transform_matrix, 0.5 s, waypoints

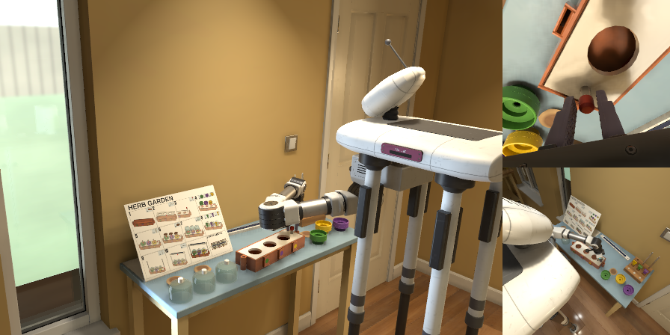R 615 -12 84, 21 -15 -97, 60 80 1, 26. Base. Camera -710 1349 900, 74 -62 -28, -64 -77 3
matrix: -0.771 0.600 0.214 0.615 0.581 0.800 -0.151 -0.012 -0.262 0.007 -0.965 0.084; gripper: 0.026
base: 0.000 0.000 0.000

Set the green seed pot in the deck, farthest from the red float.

matrix: -0.771 0.600 0.212 0.613 0.581 0.800 -0.150 -0.018 -0.260 0.007 -0.966 0.110; gripper: 0.072
